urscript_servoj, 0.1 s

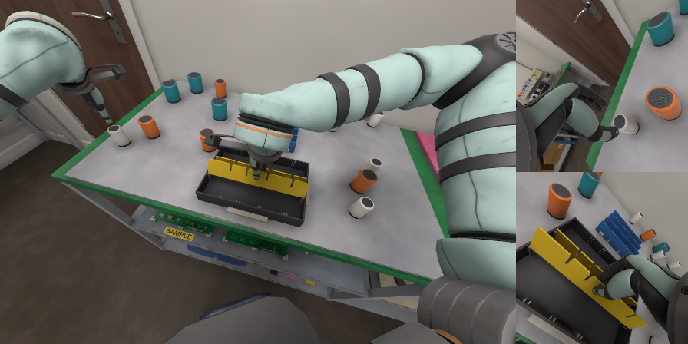R joints 117 61 -87 129 -132 110 -90, 446 -118 79, -19 13 -97, 81 -53 -23, 0, tips 12 36 104, 18 45 105, 3 46 105. L joints 93 51 -54 77 86 -112 106, 699 227 113, 0 0 -100, -87 -49 0, 42, tips 12 -12 104, 18 -67 105, 4 -67 105. Torso joints 136. Base. Head -17 38. Camera 218 -25 413, 56 -23 -79, -28 -96 8
servoj([2.0345, 1.0679, -1.5097, 2.2498, -2.3084, 1.9237, -1.5659]) # right
rq_move(255) # right
set_thumb([0.012, 0.036, 0.104]) # right
set_index([0.018, 0.045, 0.105]) # right
set_middle([0.003, 0.046, 0.105]) # right
servoj([1.6168, 0.8885, -0.9435, 1.3466, 1.4966, -1.9556, 1.8439]) # left
rq_move(123) # left
set_thumb([0.012, -0.012, 0.104]) # left
set_index([0.018, -0.067, 0.105]) # left
set_middle([0.004, -0.067, 0.105]) # left
set_torso([0.136])
set_base([0.000, 0.000, 0.0000])
set_head([-0.2981, 0.6546])

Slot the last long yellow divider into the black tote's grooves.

servoj([2.0473, 1.0539, -1.5255, 2.2647, -2.3374, 1.9391, -1.5445]) # right
set_thumb([0.017, 0.066, 0.087]) # right
set_index([0.016, 0.026, 0.094]) # right
set_middle([0.004, 0.033, 0.099]) # right
rq_move(122) # left
set_base([0.000, 0.000, 0.0002])
